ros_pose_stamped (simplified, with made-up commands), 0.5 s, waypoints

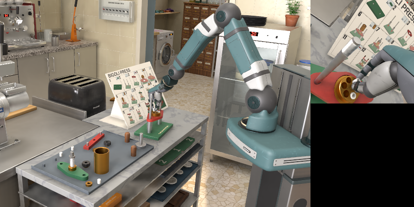R 337 -463 121, 0 0 -100, 49 -87 0, 0, tips 16 35 124, 16 57 125, 7 45 62. Base. Camera 754 992 670, -26 -91 -33, -96 26 6
pose: {position: {x: 0.3375, y: -0.4626, z: 0.1214}, orientation: {x: 0.968, y: 0.253, z: 0.001, w: 0.000}}
gripper: {position: 0.0005}
thumb: {thumb_x: 0.0159, thumb_y: 0.0354, thumb_z: 0.1240}
index: {index_x: 0.0160, index_y: 0.0569, index_z: 0.1251}
middle: {middle_x: 0.0065, middle_y: 0.0448, middle_z: 0.0623}
base: {forward: 0.0000, left: 0.0000, turn_left: 0.000}

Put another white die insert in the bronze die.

pose: {position: {x: 0.3376, y: -0.4625, z: 0.1153}, orientation: {x: 0.967, y: 0.253, z: 0.001, w: 0.000}}
gripper: {position: 0.0000}
thumb: {thumb_x: 0.0171, thumb_y: 0.0415, thumb_z: 0.1220}
index: {index_x: 0.0170, index_y: 0.0518, index_z: 0.1230}
middle: {middle_x: 0.0065, middle_y: 0.0449, middle_z: 0.0622}
base: {forward: 0.0001, left: 0.0000, turn_left: 0.000}
